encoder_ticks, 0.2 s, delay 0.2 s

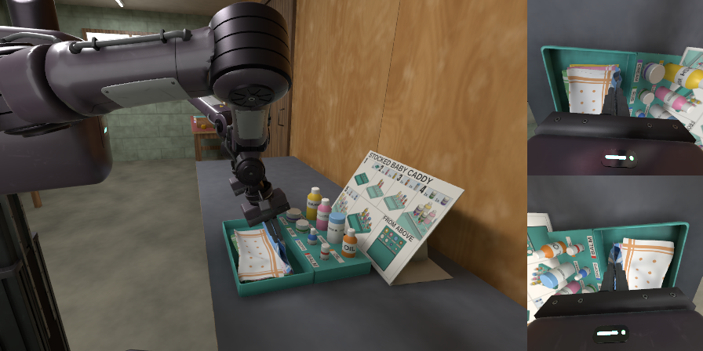R joints 102 35 -124 110 -59 -20 82, 500 -163 118, 35 -6 -94, -92 17 -35, 2. L joints 95 19 -115 95 -57 -16 64, 536 31 119, 35 -7 -93, 92 -17 36, 2. Torso joints 763. Base. Camera 195 -695 493, 42 85 -32, 90 -44 1
3207,2449,642,3296,1381,1818,2979,2,3130,2261,744,3125,1395,1863,2773,2,763,0,0,2048

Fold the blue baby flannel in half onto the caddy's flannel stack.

3210,2453,640,3339,1368,1794,3016,0,3131,2280,744,3180,1388,1829,2801,0,764,0,0,2048
